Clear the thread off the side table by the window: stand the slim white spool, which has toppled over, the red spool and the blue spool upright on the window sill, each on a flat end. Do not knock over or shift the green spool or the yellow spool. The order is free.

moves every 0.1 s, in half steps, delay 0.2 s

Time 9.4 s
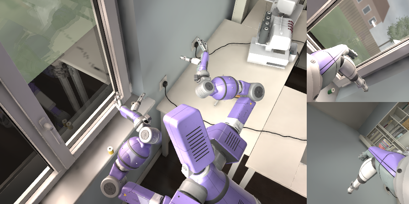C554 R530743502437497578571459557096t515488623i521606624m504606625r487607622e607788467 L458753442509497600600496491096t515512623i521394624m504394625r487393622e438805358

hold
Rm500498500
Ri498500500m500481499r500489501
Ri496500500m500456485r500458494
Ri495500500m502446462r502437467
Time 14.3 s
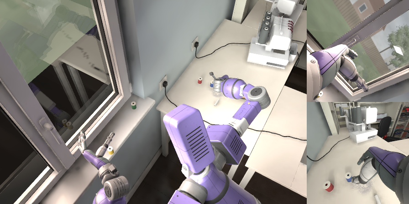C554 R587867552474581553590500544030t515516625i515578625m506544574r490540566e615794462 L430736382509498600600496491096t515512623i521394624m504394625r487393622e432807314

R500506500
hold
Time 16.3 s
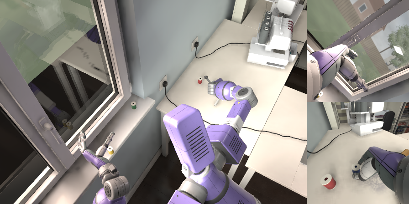C554 R582884562474581553590500544013t515528624i516567625m506543574r490540566e605806472 L430736382509498600600496491096t515512623i521394624m504394625r487393622e432807314

R491450495t501510498i501490498m500500497r500500497
R482438488m500500497r500500497
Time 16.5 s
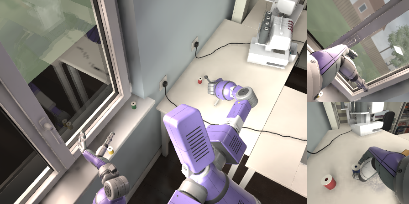C554 R582882562474581553590500544011t515529624i515567625m506544572r490540564e606805471 L430736382509498600600496491096t515512623i521394624m504394625r487393622e432807314

R467426480m500500497r500500497
R451424469498496501500m500500497r500500497
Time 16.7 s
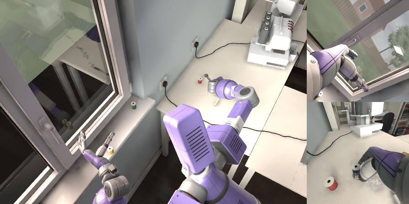C554 R581876561474581553590500544011t515529624i515567625m506544570r490540562e608802469 L430736382509498600600496491096t515512623i521394624m504394625r487393622e432807314

R437424462498488501500
R431428459500482500500m500500497r500501497
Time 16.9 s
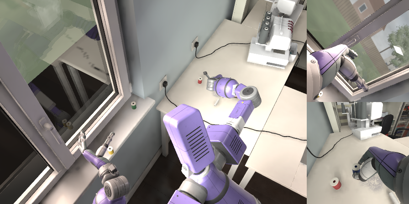C554 R577868559474581553590500545011t515529624i515567625m506544568r490540560e610799468 L430736382509498600600496491096t515512623i521394624m504394625r487393622e432807314

R425432455500476500500
R422440454500472500500m500500497e514494487
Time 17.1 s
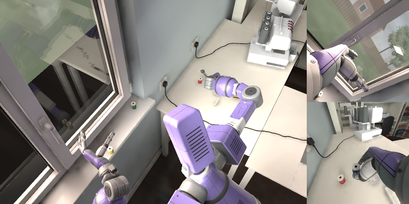C554 R570860554471581551587500549011t515529624i515567625m506544567r490540559e612797466 L430736382509498600600496491096t515512623i521394624m504394625r487393622e432807314

R421440452500470500500m500501498r500501499
R420442453500470500500
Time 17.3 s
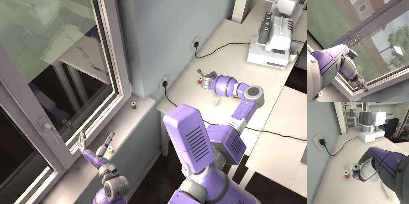C554 R562853549467581548582500557011t515529624i515567625m506544565r490541557e613796465 L430736382509498600600496491096t515512623i521394624m504394625r487393622e432807314

R420444453500470500500
R419446451498468501500
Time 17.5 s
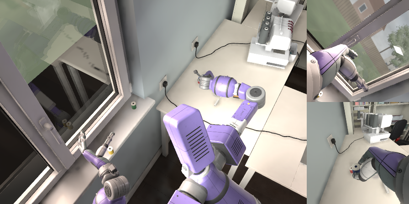C554 R553846544462581544576499566012t515529624i515567625m506544563r490542556e613796464 L430736382509498600600496491096t515512623i521394624m504394625r487393622e432807314

R418448449498468501500
R417450447501470502500
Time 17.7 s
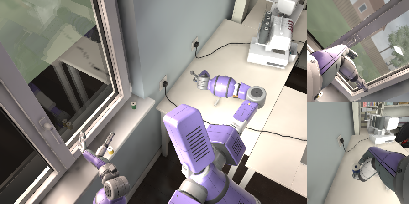C554 R544840539458581540568499574012t515529624i515567625m506545563r490542556e613796465 L430736382509498600600496491096t515512623i521394624m504394625r487393622e432807314

R417456447501472502500
R414460444500470500500
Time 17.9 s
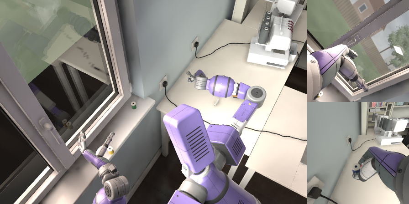C554 R535835533453581534559500581012t515529624i515567625m506545563r490542556e612797466 L430736382509498600600496491096t515512623i521394624m504394625r487393622e432807314

R415464442500470500500
R414466440500468500500
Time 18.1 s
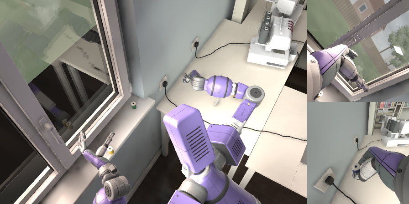C554 R526830527450581529550500587012t515529624i515567625m506545563r490542556e609799469 L430736382509498600600496491096t515512623i521394624m504394625r487393622e432807314

R413470438498468501500
R416474439498470501500
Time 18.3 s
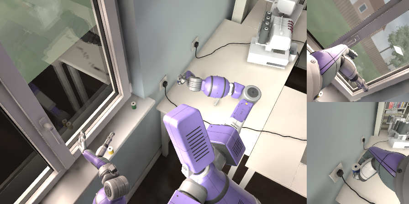C554 R514825518446581522537499593012t515529624i515567625m506545563r490542556e604802472 L430736382509498600600496491096t515512623i521394624m504394625r487393622e432807314

R417478437501472502500
R413482434501470502500e424532532
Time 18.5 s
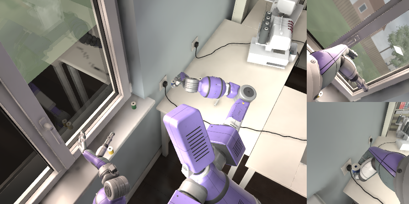C554 R507823513444581517529500596012t515529624i515567625m506545563r490542556e598806476 L430736382509498600600496491096t515512623i521394624m504394625r487393622e432807314

R412488432500470500500t500510497r500501500e423526528
R417492432500470500500
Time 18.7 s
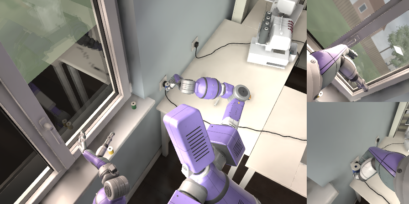C554 R498821506443581511519500598012t515529624i515567625m506545563r490542556e589810480 L430736382509498600600496491096t515512623i521394624m504394625r487393622e432807314

R416496430500470500500
R415500428500470500500
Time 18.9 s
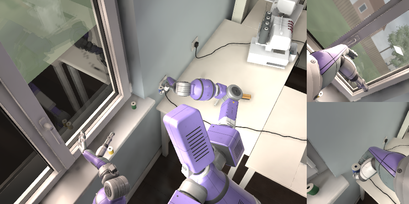C554 R489819498442581505508499600012t515529624i515567625m506545563r490543556e581813482 L430736382509498600600496491096t515512623i521394624m504394625r487393622e432807314

R416502430500470500500
R415504428498470501500
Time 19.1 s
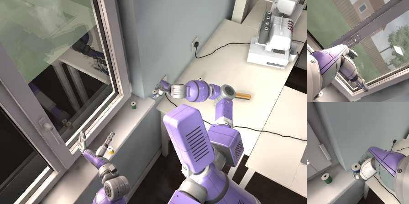C554 R480819490442581498496499600012t515529624i515567625m506545563r490543556e572815484 L430736382509498600600496491096t515512623i521394624m504394625r487393622e432807314

R417504428499470503500e422512498
R418506429501472502500e425508494
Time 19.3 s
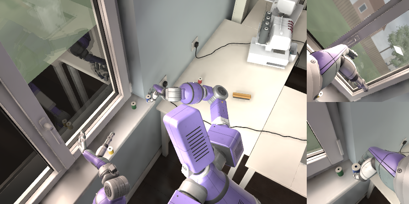C554 R471820483443582492485500599012t515529624i515567625m506545563r490543556e562817484 L430736382509498600600496491096t515512623i521394624m504394625r487393622e432807314

R417510428500474500500e419510490
R421514426500478500500e418512484
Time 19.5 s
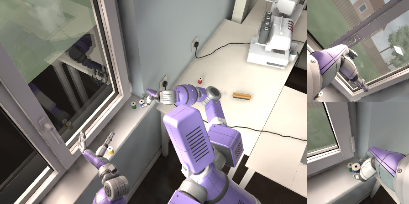C554 R462820475444581485474500597012t515529624i515567625m506545563r490543556e554818484 L430736382509498600600496491096t515512623i521394624m504394625r487393622e432807314

R425520426498486501500e420514479
R430524428499492503500e420514472
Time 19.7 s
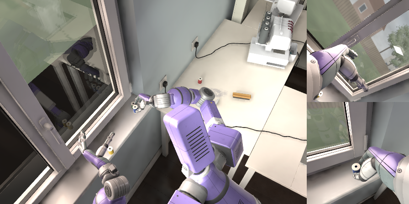C554 R453821467446582480466500594012t515529624i515567625m506545563r490543556e545819482 L430736382509498600600496491096t515512623i521394624m504394625r487393622e432807314

R444528438e437514476
R457530447
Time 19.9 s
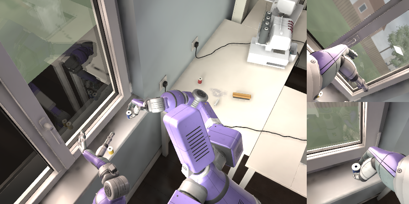C554 R443824457446581477461500592012t515529624i515567625m506545563r490543556e536821479 L430736382509498600600496491096t515512623i521394624m504394625r487393622e432807314

R469528461
R481524471
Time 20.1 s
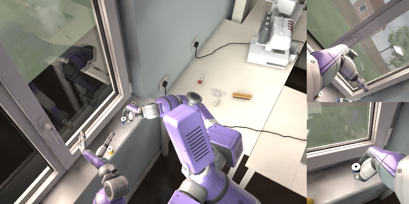C554 R439827452446581477461500592012t515529624i515567625m506545563r490543556e531822477 L430736382509498600600496491096t515512623i521394624m504394625r487393622e432807314

R492512486
R498504495
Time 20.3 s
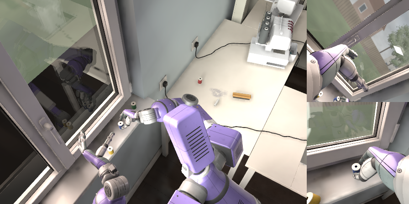C554 R436830448446581477461500592012t515529624i515567625m506545563r490543556e528824475 L430736382509498600600496491096t515512623i521394624m504394625r487393622e432807314

hold
hold
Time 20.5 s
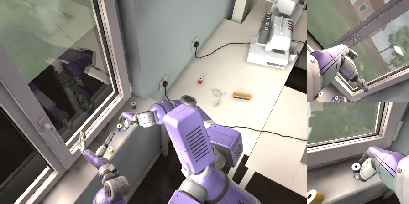C554 R436831447446581477461500592012t515529624i515567625m506545563r490543556e527824475 L430736382509498600600496491096t515512623i521394624m504394625r487393622e432807314

R501510502
R501518502
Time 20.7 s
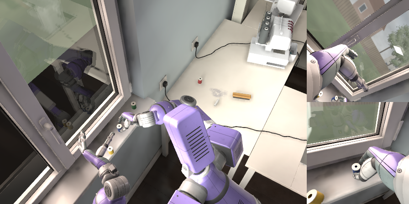C554 R436831447446581477461500592012t515529624i515567625m506545563r490543556e527824475 L430736382509498600600496491096t515512623i521394624m504394625r487393622e432807314

R500518500
R500514500t500507498i501492498
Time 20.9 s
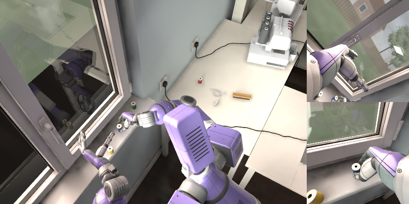C554 R436833447446581477461500592012t515529624i515567625m506545563r490543556e528825475 L430736382509498600600496491096t515512623i521394624m504394625r487393622e432807314

Rt500502500i500497500
Rt500499500i500501500
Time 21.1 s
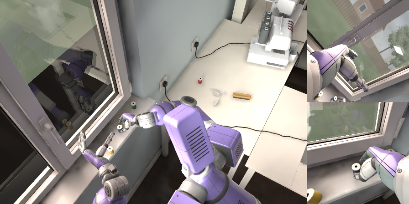C554 R436834447446581477461500592012t515529624i515567625m506545563r490543556e528826475 L430736382509498600600496491096t515512623i521394624m504394625r487393622e432807314

R500500500t500499500i500501500
Rt500499500i500502500
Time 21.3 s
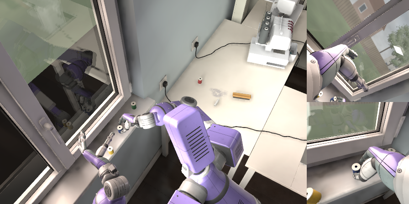C554 R436834447446581477461500592014t514527624i515568625m506545563r490543556e528826475 L430736382509498600600496491096t515512623i521394624m504394625r487393622e432807314

Rt500498500i500502500
Rt500494500i500506500m500500502r500499501
Rt500491500i500507500m500499506r500499505
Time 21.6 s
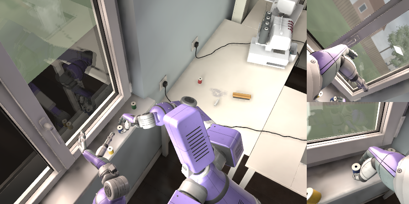C554 R436834447446581477461500592015t514527624i515569625m506545563r490543556e528826475 L430736382509498600600496491096t515512623i521394624m504394625r487393622e432807314

Rm500498507r500497506
Rm500499507r500498506
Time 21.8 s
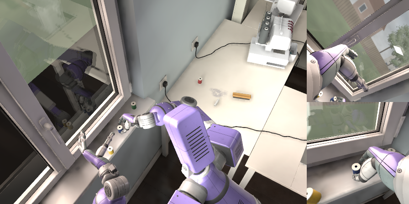C554 R436834447446581477461500592022t514522624i515574625m506544566r490542558e528826475 L430736382509498600600496491096t515512623i521394624m504394625r487393622e432807314

Rt501498500m500500505r500499505
R503492501
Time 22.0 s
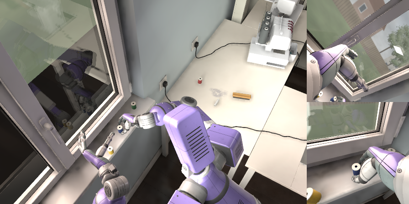C554 R436834447446581477461500592026t514518624i515576625m506543571r490540562e528826475 L430736382509498600600496491096t515512623i521394624m504394625r487393622e432807314

R507476506
R519462513m500500501r500500501
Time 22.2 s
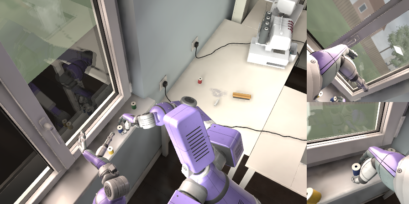C554 R436834447446581477461500592027t515518624i515576625m506543573r490540565e528826475 L430736382509498600600496491096t515512623i521394624m504394625r487393622e432807314

R535458528
R551464545500502500500e551476525
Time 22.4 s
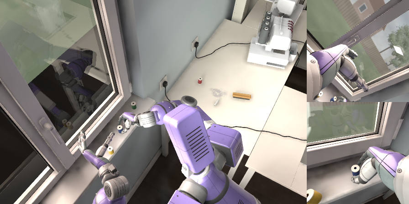C554 R438830448446581477461500592027t515517624i515576625m506543574r490540566e529824476 L430736382509498600600496491096t515512623i521394624m504394625r487393622e432807314

R565476561500506500500e573480531
R573486570500514500500
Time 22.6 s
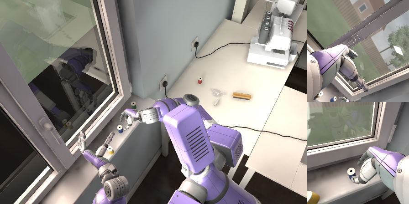C554 R443826453446581478461500592027t515517624i515576625m506543574r490540566e534822478 L430736382509498600600496491096t515512623i521394624m504394625r487393622e432807314

R577494573500524500500
R579500574500532500500
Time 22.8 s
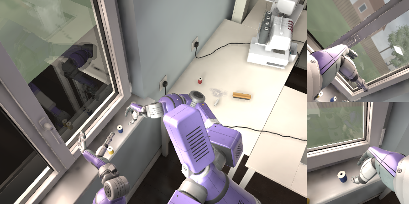C554 R450824460444581480466499594027t515517624i515576625m506543574r490540566e543821481 L430736382509498600600496491096t515512623i521394624m504394625r487393622e432807314

R577504573500534500500
R577504575500536500500t500498500i500502500e576488508
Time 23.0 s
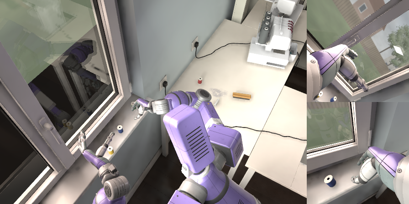C554 R459824468442580487477499597027t515517624i515576625m506543574r490540566e551821483 L430736382509498600600496491096t515512623i521394624m504394625r487393622e432807314

R577504573500536500500e574484504
R579508574500536500500
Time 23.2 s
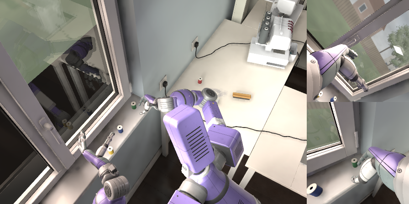C554 R467824477441580494489500599028t515517624i515577625m506543574r490540566e559820484 L430736382509498600600496491096t515512623i521394624m504394625r487393622e432807314

R580510571500536500500
R579514570500536500500
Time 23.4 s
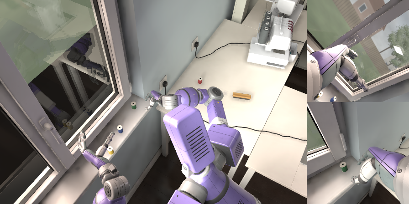C554 R476825485440580502503500600030t515516624i515578625m506543574r490540566e568818484 L430736382509497600600496491096t515512623i521394624m504394625r487393622e432807314

R579516570500536500500
R579518568500536500500
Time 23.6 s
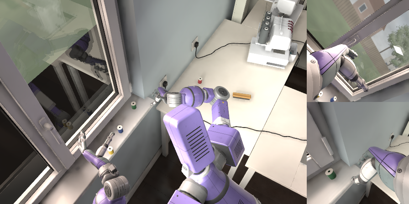C554 R484826493441580510516500599030t515516624i515578625m506543574r490540566e576817483 L430736382509498600600496491096t515512623i521394624m504394625r487393622e432807314

R579520568501536502500
R579524568501538502500
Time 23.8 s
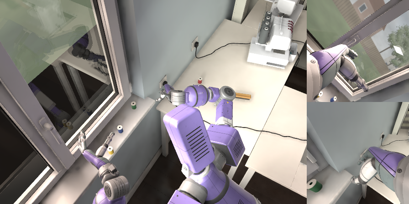C554 R493828500442580518529500596030t515516624i515578625m506543574r490540566e583815481 L430736382509498600600496491096t515512623i521394624m504394625r487393622e432807314

R577526564500536500500
R580530565500536500500
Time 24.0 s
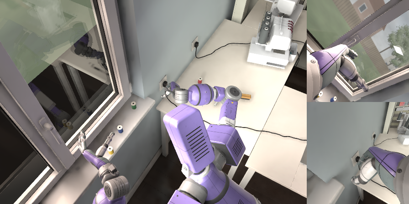C554 R504831510445579527545500589030t515516624i515578625m506543574r490540566e590812479 L430736382509498600600496491096t515512623i521394624m504394625r487393622e432807314

R581534564500536500500
R581536562502536499500
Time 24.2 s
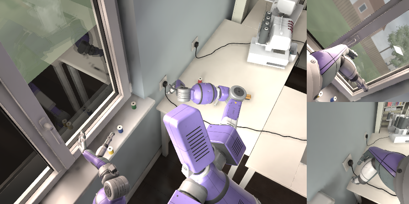C554 R510834515448579533554500584030t515516624i515578625m506543574r490540566e595809477 L430736382509498600600496491096t515512623i521394624m504394625r487393622e432807314

R579536559502536499500
R579538559501536502500
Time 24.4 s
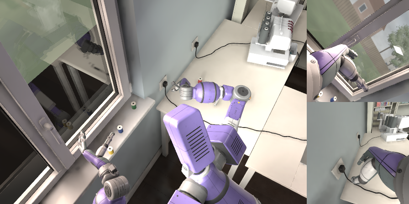C554 R521839524454579541567500574030t515516624i515578625m506543574r490540566e599806475 L430736382509498600600496491096t515512623i521394624m504394625r487393622e432807314

R578540557501536502500
R576542558502536499500
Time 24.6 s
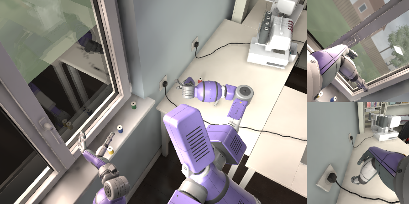C554 R528842529458578546574500567030t515516624i515578625m506543574r490540566e602804474 L430736382509498600600496491096t515512623i521394624m504394625r487393622e432807314

R574544557502536499500
R574548557500536500500
